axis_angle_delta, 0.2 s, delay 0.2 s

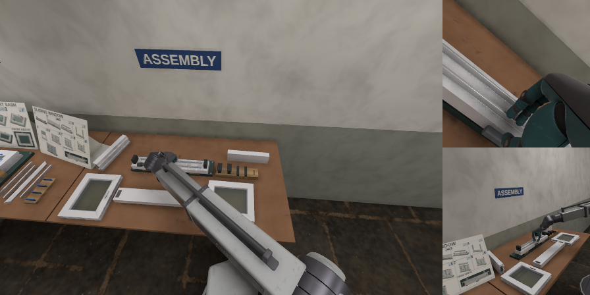R 575 517 88, 5 1 -100, 100 1 5, 18, tips 15 30 122, 24 64 123, 6 63 121, -9 31 79, -18 32 70. Base. Head 5 48. Camera 30 177 873, 67 6 -74, 9 -100 0

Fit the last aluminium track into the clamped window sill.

position: -0.2 0.1 -0.2; rotation: 0.24 0.97 -0.05 1.2; gripper: 2.1; thumb: 0.0 0.0 0.0; index: 0.0 0.1 0.0; middle: 0.1 0.6 0.4; ring: 0.0 0.0 -0.1; little: 0.0 0.0 0.0
base: 0.0 0.0 0.0
